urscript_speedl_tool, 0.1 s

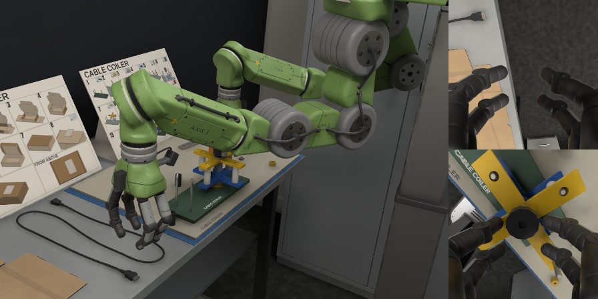R 43 602 1352, 0 100 0, -43 0 90, 42, tips 19 -29 146, 18 29 146, -18 29 147, -18 -29 147. L -118 534 809, -1 100 0, 76 1 -64, 35, tips 18 25 147, 18 -25 147, -18 -25 147, -18 25 147. Base. Camera 737, 3 41 91, 100 -7 0

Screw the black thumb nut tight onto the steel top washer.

speedl(in_tool([-0.004, -0.001, -0.002, 0.00, 0.00, 0.00]), a=5) # right
rq_move(194) # right
set_thumb([0.000, 0.050, 0.005]) # right
set_index([0.000, -0.051, 0.005]) # right
set_middle([0.000, -0.055, 0.000]) # right
set_ring([0.000, 0.055, 0.000]) # right
speedl(in_tool([0.000, 0.000, 0.000, 0.00, 0.00, 0.00]), a=5) # left
rq_move(184) # left
set_thumb([0.000, 0.000, 0.000]) # left
set_index([0.000, 0.000, 0.000]) # left
set_middle([0.000, 0.000, 0.000]) # left
set_ring([0.000, 0.000, 0.000]) # left
set_base([0.000, 0.000, 0.00])
